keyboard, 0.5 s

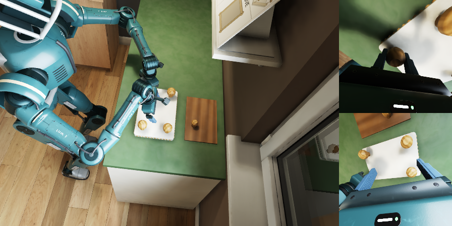R 44 995 625, 31 94 17, -9 21 -97, 110. L 6 1115 817, -1 100 -1, 58 0 -81, 44. Base. Camera 1165, 9 85 52, 99 -11 0

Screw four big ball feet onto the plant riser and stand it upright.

R> a40 s18 k9 q10 j12 L> x10
